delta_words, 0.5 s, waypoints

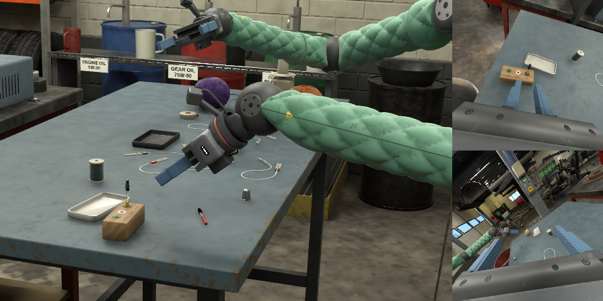R -99 224 1789, -37 7 -92, -84 39 37, 110. L -89 391 1228, -75 63 20, 26 0 97, 26. Camera 494, 1 27 96, 100 -3 0

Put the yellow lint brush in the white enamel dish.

R right 0 tipaway 0 L left 14 down 8 away 7 tipnear 1 cw 1 tipright 3
